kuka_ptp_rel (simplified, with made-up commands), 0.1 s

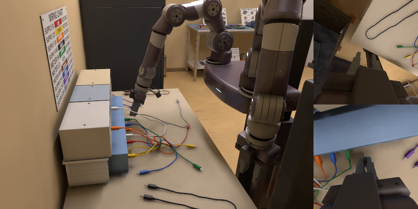R joints -4 26 61 75 -113 2 117, 479 -167 850, 32 -1 -95, -1 -100 0, 11. L joints 61 22 29 107 -1 34 -37, 200 445 956, -10 -18 -98, 41 -90 12, 32. Torso joints 770. Base. Camera 551 933 1415, -15 -89 -43, -99 16 1

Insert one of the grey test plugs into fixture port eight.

R: PTP_REL {A1 0.12, A2 -0.50, A3 1.24, A4 -1.14, A5 -0.24, A6 -0.19, A7 -0.10}
R: GRIP(0.0)
